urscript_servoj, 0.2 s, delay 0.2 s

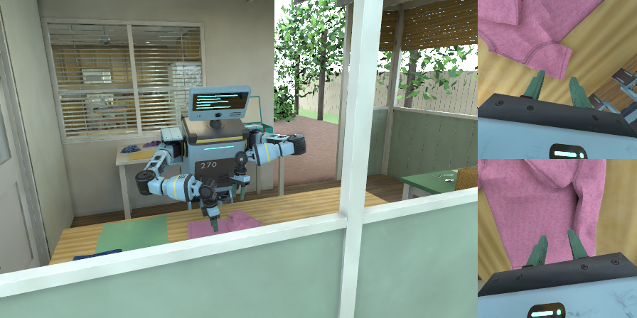R joints 96 34 -79 95 -97 88 150, 499 -134 845, -10 13 -99, 99 0 -10, 40. L joints 121 26 -102 133 81 -74 43, 327 48 907, 6 -13 -99, -90 -43 0, 49. Torso joints 415. Base. Camera 1818 -474 1547, -91 32 -26, 34 94 -2
servoj([1.6723, 0.5861, -1.3760, 1.6536, -1.6999, 1.5284, 2.6126]) # right
rq_move(162) # right
servoj([2.1127, 0.4568, -1.7828, 2.3235, 1.4128, -1.2858, 0.7576]) # left
rq_move(142) # left
set_torso([0.415])
set_base([0.000, 0.000, 0.0000])

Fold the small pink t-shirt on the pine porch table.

servoj([1.6979, 0.6696, -1.3648, 1.8119, -1.6586, 1.5219, 2.6807]) # right
servoj([2.1136, 0.4568, -1.7823, 2.3239, 1.4134, -1.2863, 0.7579]) # left
set_base([0.000, 0.000, 0.0001])
